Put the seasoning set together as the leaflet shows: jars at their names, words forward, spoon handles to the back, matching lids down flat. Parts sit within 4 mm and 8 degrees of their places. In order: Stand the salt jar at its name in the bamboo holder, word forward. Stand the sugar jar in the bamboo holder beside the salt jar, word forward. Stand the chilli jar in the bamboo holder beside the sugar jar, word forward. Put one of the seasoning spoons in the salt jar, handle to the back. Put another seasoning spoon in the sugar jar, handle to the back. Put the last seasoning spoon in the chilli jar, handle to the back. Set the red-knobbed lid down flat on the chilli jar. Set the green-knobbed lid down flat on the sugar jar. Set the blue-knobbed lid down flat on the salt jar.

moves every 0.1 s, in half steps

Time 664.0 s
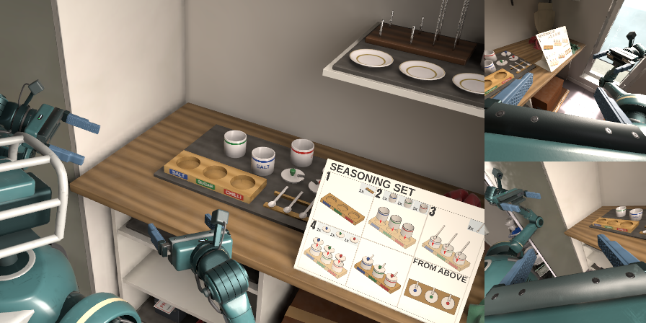C533 R474687482455515588589511543110e514752430 L424670526594534493491505401110e360708577

hold
R500498500 L500498500
R500490500e500490500 L500490500e500490500
R500480500e500480500 L500480500e500480500
R500472500e499472501 L500472500e500472500
R500464500e500464500 L500464500e500464500
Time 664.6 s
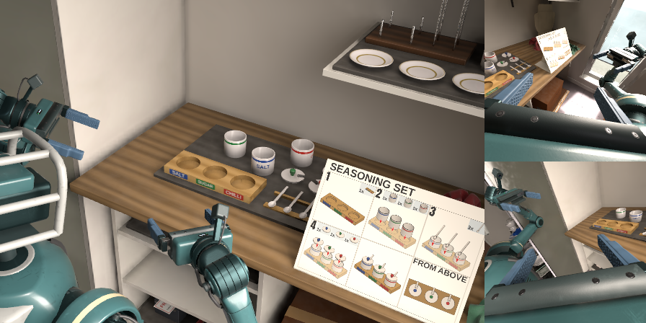C533 R474683482455515588589511543110e514747430 L424666526594534493491505401110e360704577

R500454500e501454499 L500456500e500456500
R500448500e504446496 L500448500e501450499
R500454500e503454497 L500452500e501454499
R500460500e500460500 L500460500e500460500
R500460500e499462501 L500462500e500460500
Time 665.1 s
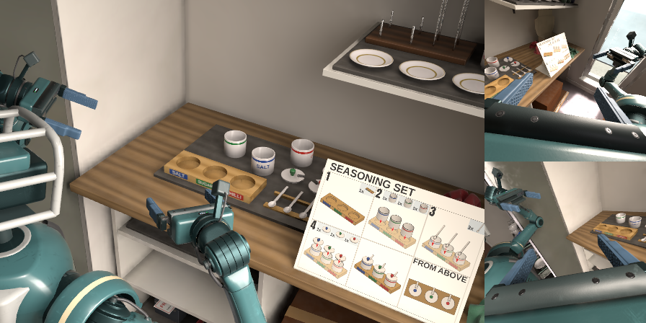C533 R474670482455515588589511543110e515735430 L424653526594534493491505401110e361692576

R500456500e500456500 L500456500e500456500
R500456500e500456500 L500454500e500456500
R500456500e500456500 L500456500e500456500
R500458500e500458500 L500458500e500458500
R500460500e500460500 L500460500e500460500
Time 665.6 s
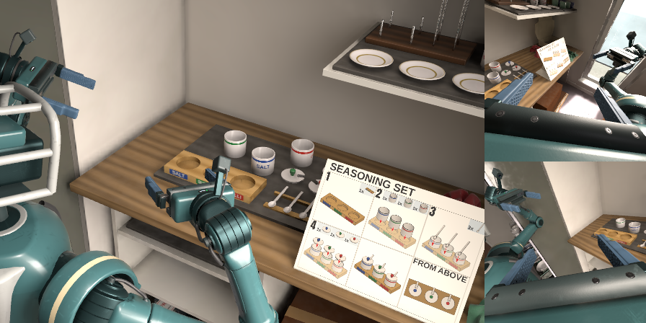C533 R474658482455515588589511543110e515722430 L424641526594534493491505401110e361680576

R500462500e499462501 L500462500e500462500
R500460500e499460501 L500460500e500460500
R500458500e500460500 L500458500e500458500
R500458500e500458500 L500458500e500458500
R500460500e500460500 L500460500e500460500
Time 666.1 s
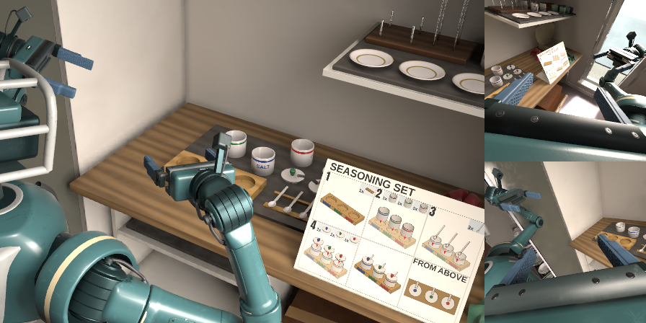C533 R474646482455515588589511543110e515711430 L424630526594534493491505401110e361668576

R500462500e500462500 L500460500e500460500
R500462500e500462500 L500462500e500462500
R500460500e500460500 L500462500e500462500
R500458500e500458500 L500460500e500460500
R500460500e499460501 L500460500e500460500
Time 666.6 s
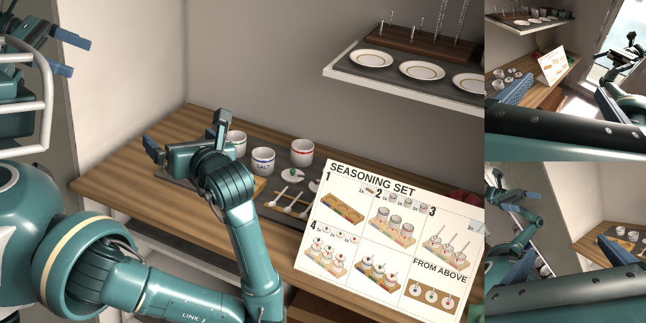C533 R474635482455515588589511543110e515700430 L424619526594534493491505401110e361657576

R500462500e499462501 L500460500e499460501
R500466500e497466503 L500464500e499462501
R500472500e494474503 L500472500e497470503
R500482500e497482503 L500482500
R500492500e500492500
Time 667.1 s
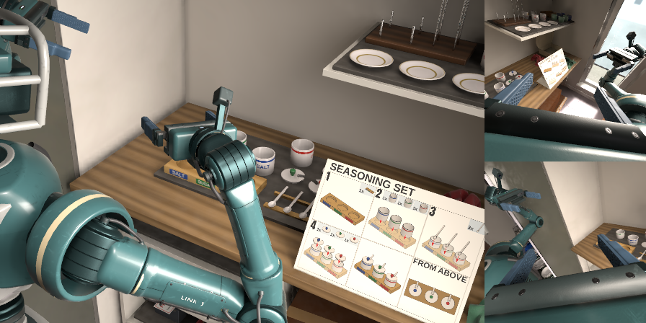C533 R474627482455515588589511543110e514692431 L424610526594534493491505401110e360649577

hold
L500498500
hold
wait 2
B501501496
B504502488
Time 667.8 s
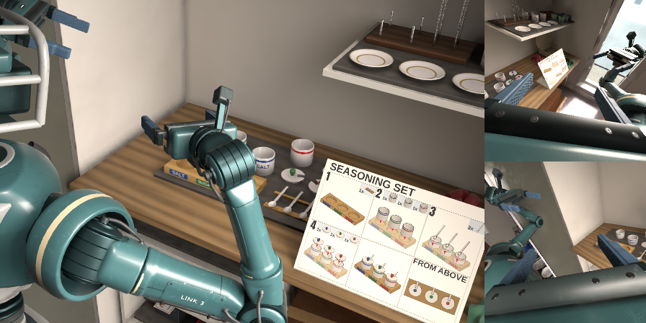C533 R474627482456515588590511543110e514692430 L424610526594534493490505401110e361648577

B507503478
B511504468
B514506458
B517507450
B519508443
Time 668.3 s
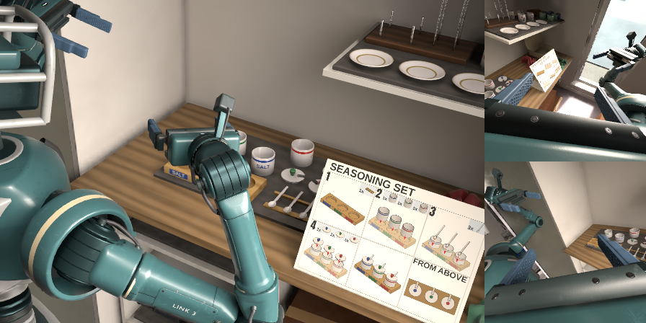C533 R479627477468515594595511530110e511692420 L435610527592534480477505403110e379648586

B521508436
B523509430
B525510426
B526510424
B526510422
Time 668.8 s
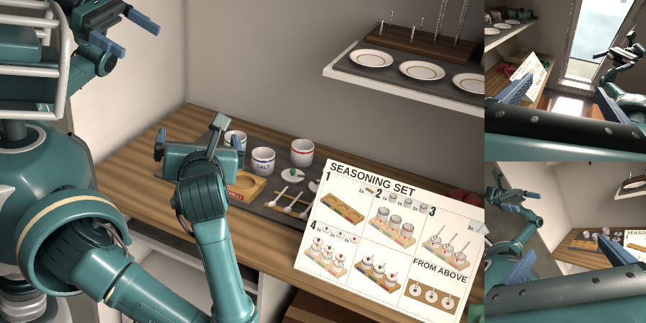C533 R485627466495515599599511504110e501692402 L457610526583534456452505413110e419648597

B526510421
B526510422
B525509425
B523509429
B522509433
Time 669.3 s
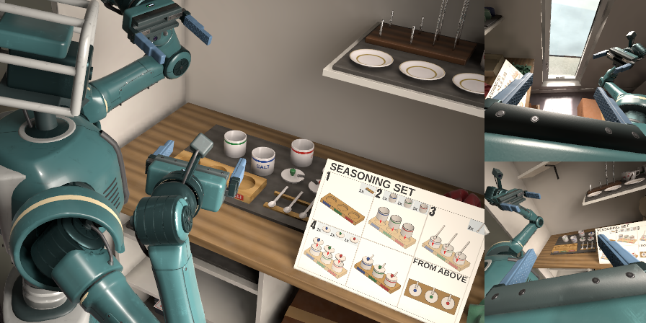C533 R489627451523515596596511475110e485692386 L479610517567534434428505430110e463648597

B520508438
B518507445
B515506454
B512505463
B509504472
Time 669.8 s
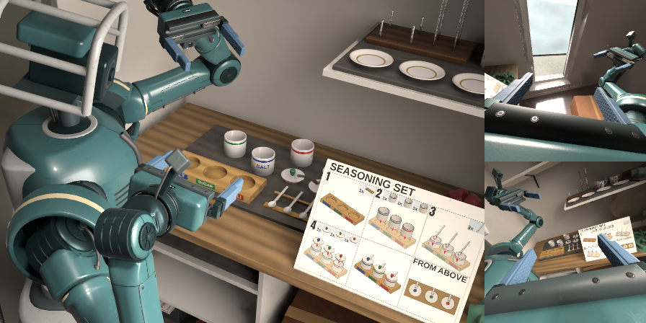C533 R489627441542515590589511456110e472692378 L492610507552534422416505446110e492648589

B506503482
B503502492
hold
hold
hold
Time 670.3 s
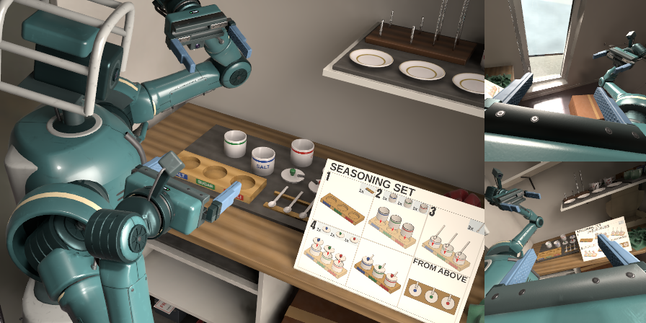C533 R488627440545515588588511453110e470692377 L494610506550534420414505449110e497648587

hold
hold
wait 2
E513506
E539518
E573533
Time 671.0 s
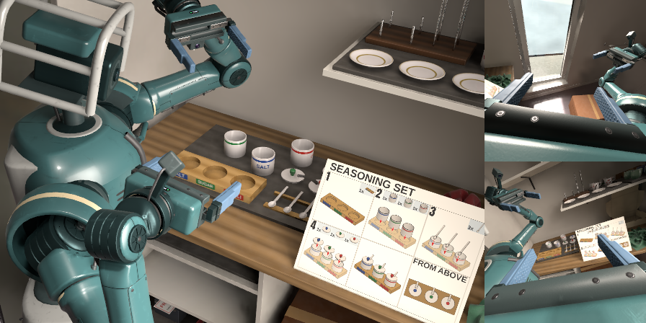C533 R488627440545515588588511453110e470692377 L494610506550534420414505449110e497648587

E604547
E625557
E633561
E625557
E603547
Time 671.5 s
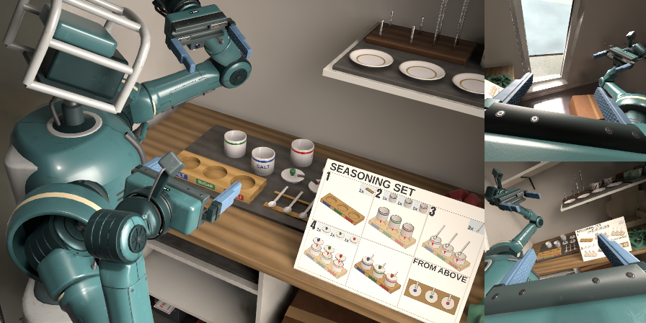C533 R489627440545515588588511453110e470692377 L494610506550534420414505449110e497648587

E569531
hold
hold
hold
hold
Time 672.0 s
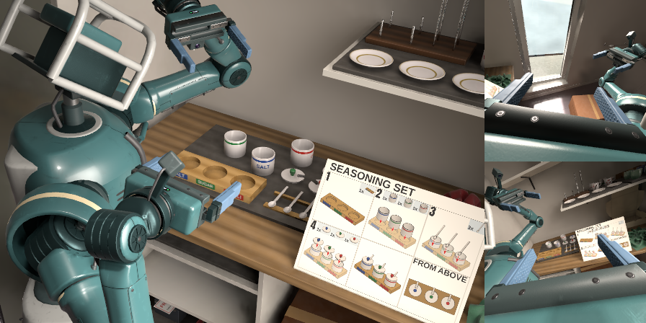C533 R488627440545515588588511453110e470692377 L494610506550534420414505449110e497648587

hold
hold
L500502503500500500477
L503512511501496501500
L507526527503492503500
L513546552506486503500
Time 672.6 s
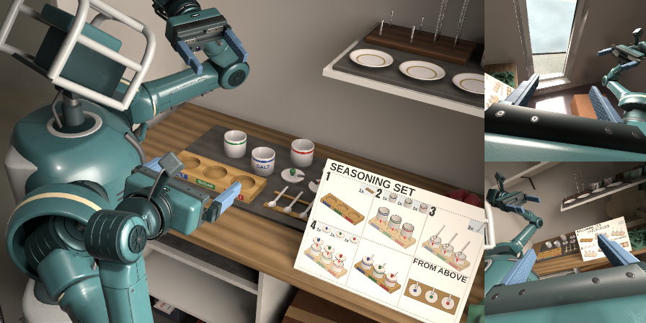C533 R488627439545515588588511453110e470692377 L495614510553536423417505445087e496650590

L517564573507482504500
L520580588509478508500
L521586595510474510500e418566591
L523588596510474510500e400570589
L520588596510474510500e400576570
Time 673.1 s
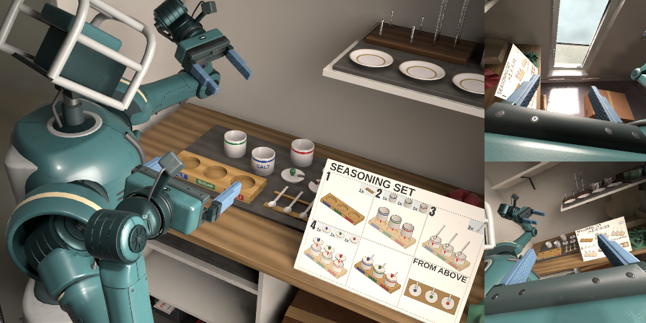C533 R488627440545515588588511453110e470692377 L501637535565546439431504428087e478669611

L519584592509476508500e411578541
L520580588507476510500e431586519
L521580589507476510500e445588496
L521584595507474510500e453598479
L521584598506474511500
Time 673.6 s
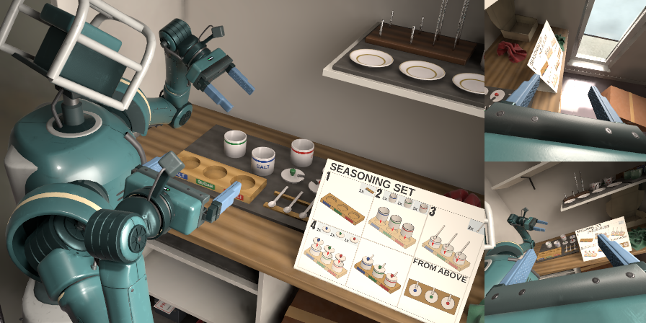C533 R488627440545515588588511453110e470692377 L506660561573555459449503414087e459694615

L521586595504474513500e438584475
L521586595504472513500e405560490
L521586598504472513500e384538500
L521586600504474513500e391524499
L520588602504472513500e419528485
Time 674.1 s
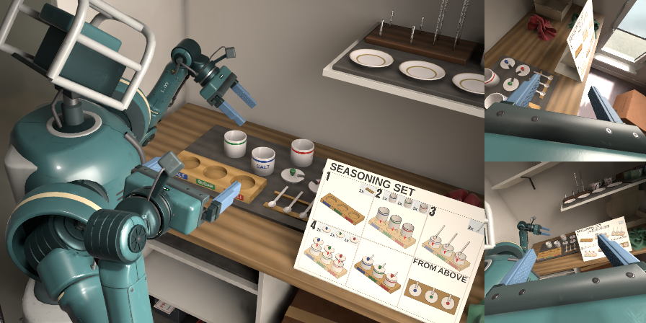C533 R488627440545515588588511453110e470692377 L511684588573565479471502404087e434710612

L521588600503472511500e446532475
L520588599500472511500
L517584596500474511500
L517580590500474511500
L517578585500476511500
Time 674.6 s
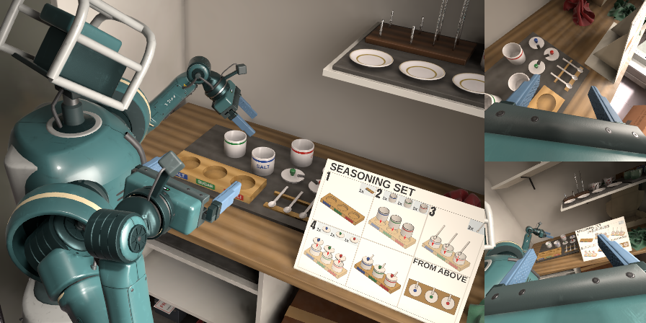C533 R488627440545515588588511453110e470692377 L515706613568574497494502400087e424716606

L517576582499476510500
L516574581499476510500
L514574579497478511500
L514572579496478510500
L514572579497476508500
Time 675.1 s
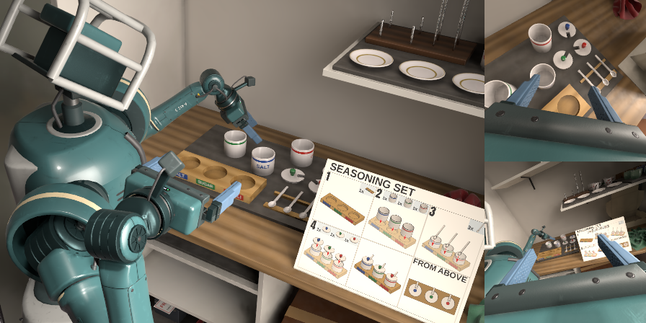C533 R488627440545515588588511453110e470692377 L518726635559580509514501401087e423716606

L514570574497478508500e524504499
L513566566497480508500
L510552552497484506500
L507536535499490504500
L504520518499494501500
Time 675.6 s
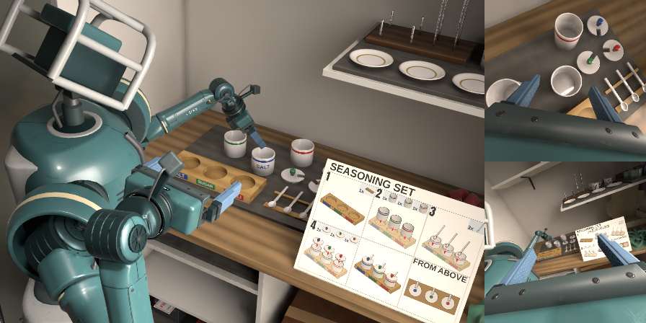C533 R488627440545515588588511453110e470692377 L520739650552584515527500404087e429715607

L503508506
L503504500500498500500
L501502499
hold
L499502496500498497500
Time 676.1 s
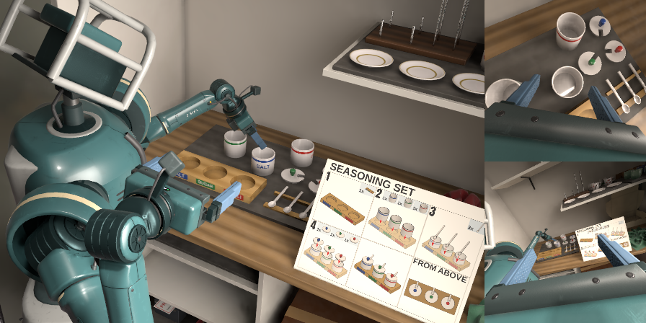C533 R489627440545515588588511453110e470692377 L521740650553584516529500404087e429715607

L497506492501494493500
L491510486504486490500
L487514479507480484500
L490512479507482484500
L493508484506486489500
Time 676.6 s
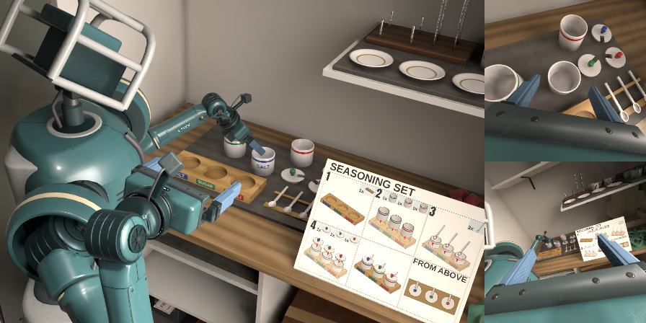C533 R488627439545515588588511453110e470692377 L518743645559576528542501409087e423722599

L494504492504492493500
hold
hold
L503502500
L507510501
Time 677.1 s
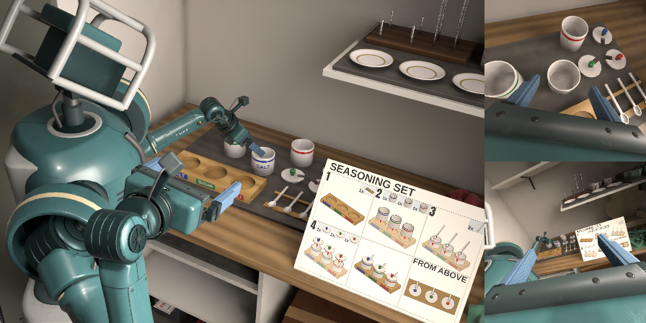C533 R488627440545515588588511453110e470692377 L518744645560574530544501410087e422724596

L511518506
L518530510499500499500
L524540513
L524542513
L521538513
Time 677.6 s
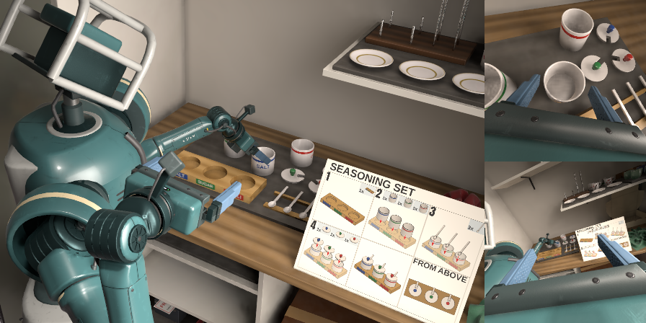C533 R489627440545515588588511453110e470692377 L523753648560574529544500410087e426725596

L518532510
L516526507
L511520506500498500500
L507514504
hold
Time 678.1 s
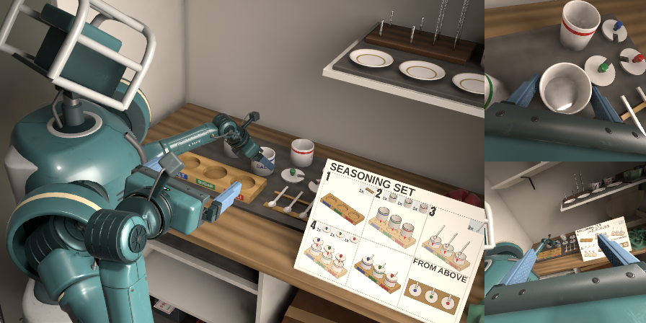C533 R489627440545515588588511453110e470692377 L527759649560574530544501410087e430725595

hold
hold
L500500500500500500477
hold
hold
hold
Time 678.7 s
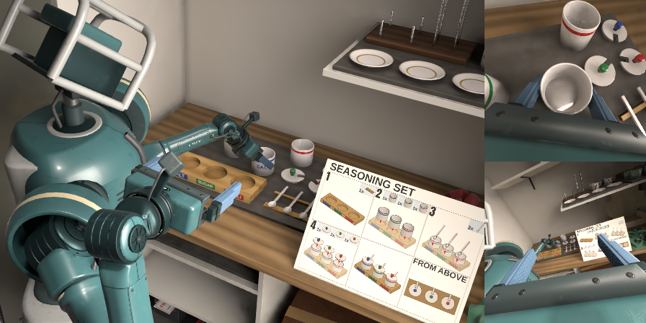C533 R488627440545515588588511453110e470692377 L527759649560574530544501410074e430725595

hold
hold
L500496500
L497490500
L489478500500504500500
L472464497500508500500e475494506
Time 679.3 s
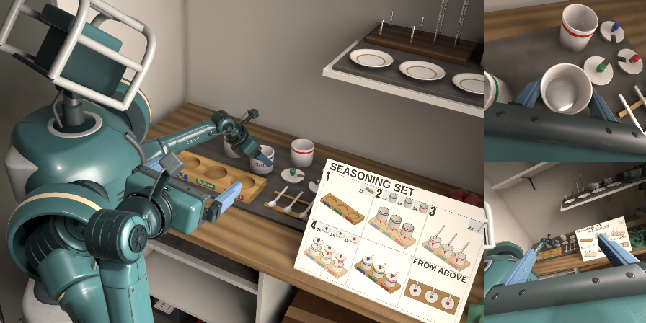C533 R489627440545515588588511453110e470692377 L525756649560574529542501409075e429725596

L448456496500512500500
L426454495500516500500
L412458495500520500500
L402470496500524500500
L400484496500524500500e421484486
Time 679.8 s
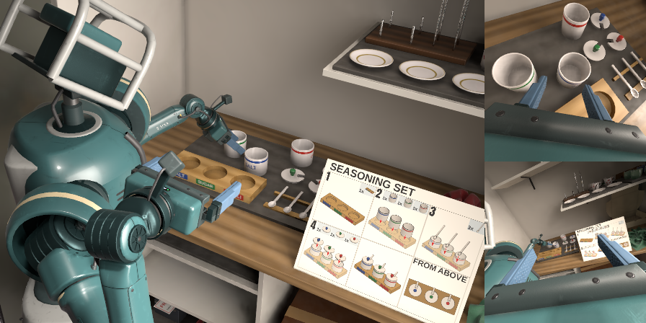C533 R488627440545515588588511453110e470692377 L502745648565574518526501403064e410720597

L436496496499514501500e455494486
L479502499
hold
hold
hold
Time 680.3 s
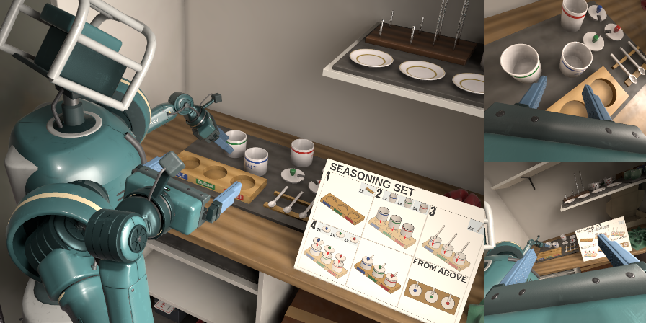C533 R489627440545515588588511453110e470692377 L497744648565575515522500402064e404720595

L513498499500502500523
L531496497500506500500
L549496496501508501500
L559494494501510501500
L549494496501510501500
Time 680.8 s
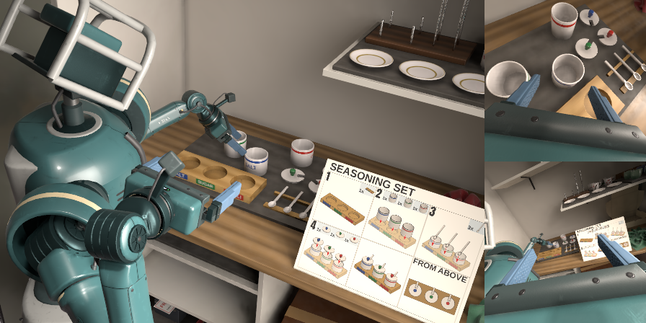C533 R489627440545515588588511453110e470692377 L508743647565575510515501401087e411718600

L533494496500506500500
L514498497
L504498499500502500500
hold
hold
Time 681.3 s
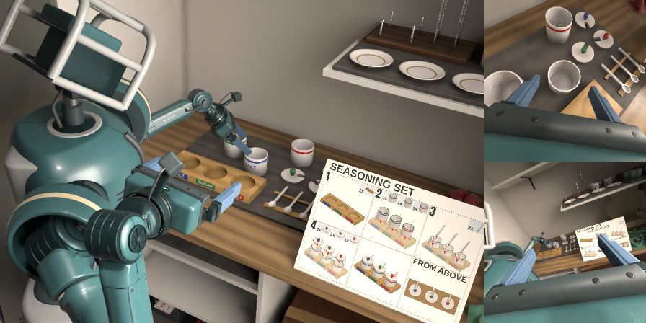C533 R488627440545515588588511453110e470692377 L511743646565575509513501401087e414717603

L506510500
L513520501
L520532503
L525542506500498500500
L527542504
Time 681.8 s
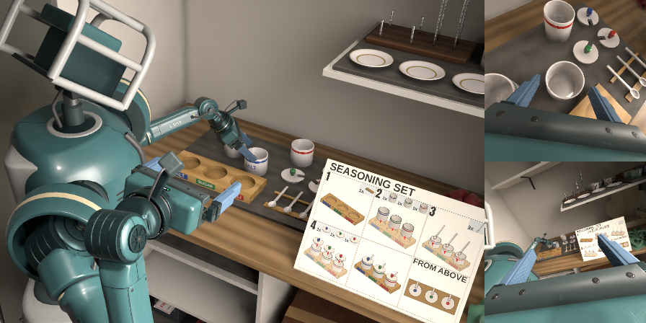C533 R488627440545515588588511453110e470692377 L516751647565575509513500401087e417718602

L523538503
L520534503
L517528503e521510493
L511520503
L507514501
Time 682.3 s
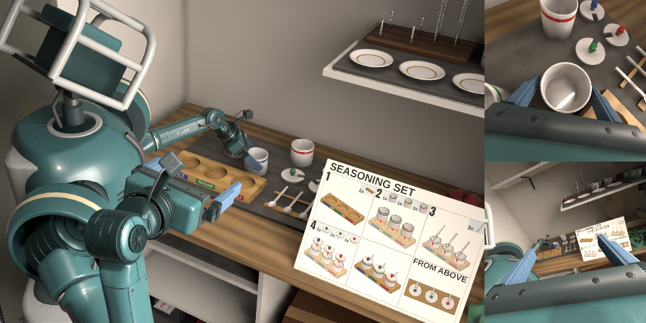C533 R489627440545515588588511453110e470692377 L521759647565575509513500401087e423720601

L504506501
hold
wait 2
L500500500500500500477
hold
hold
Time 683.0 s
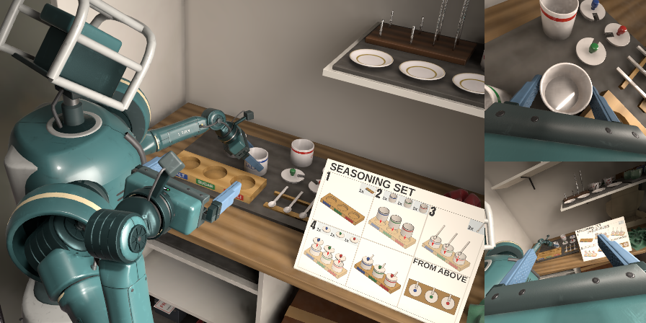C533 R488627440545515588588511453110e470692377 L521759648565575509513501401077e424720601

hold
hold
hold
L499496499
L499488499
L492474500
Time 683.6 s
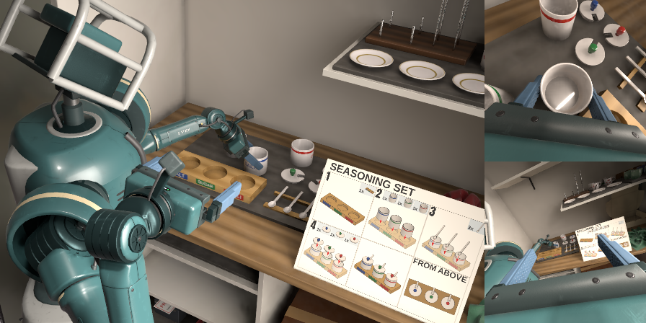C533 R489627440545515588588511453110e470692377 L521758647565575509513500401074e423720601

L480458500
L456452499
L429460497500498500500
L407476497499496499500e426502472
L391492499499496499500e421506458
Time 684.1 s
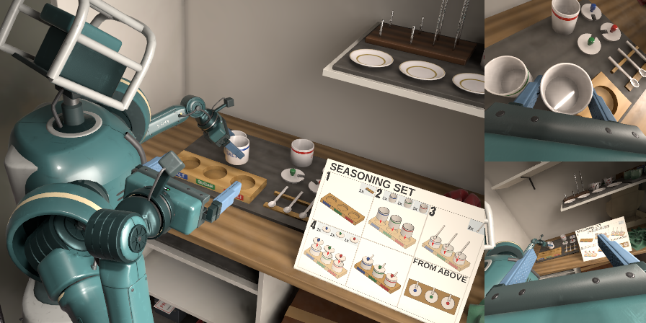C533 R489627440545515588588511453110e470692377 L503748647566575510515500401074e410719599

L383502496500496500500
L380504496
L385504499500496500500
L397506499
L419510499499498501500
